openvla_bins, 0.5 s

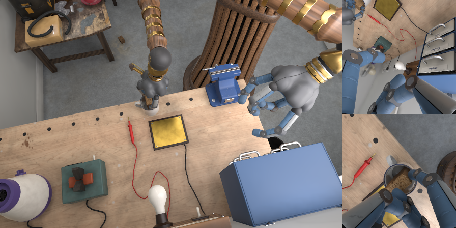R -97 -73 1032, -21 41 89, 95 -14 29, 0, tips 0 33 117, 39 2 187, 0 -6 152, -39 1 187. L 226 2 640, -59 53 61, 78 19 60, 0, tips 0 -35 117, 53 0 179, 0 3 155, -52 0 179. Camera 1047, -3 -37 -93

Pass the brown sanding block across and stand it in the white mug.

128 128 129 128 128 128 0 128 129 129 138 127 129 128 127 128 118 128 129 128 128 128 128 128 128 1 128 128 128 128 128 128 128 128 128 128 128 128
